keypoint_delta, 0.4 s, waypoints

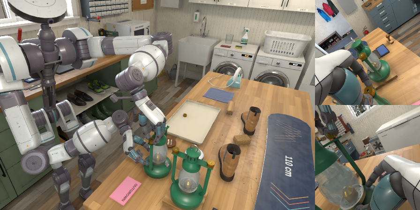R -14 719 733, 82 49 -30, -35 0 -94, 32, tips 28 22 153, 26 94 155, 9 54 91. L -1 542 664, 0 100 0, -88 0 48, 7, tips 17 -39 153, 28 -77 155, 9 -55 87. Base. Camera 772, 2 50 86, 100 -4 0

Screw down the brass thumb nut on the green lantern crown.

R502511498500506507497507498t493500500i496500500m500500500 L502502499506500496494500503t496482498i506516497m500500500
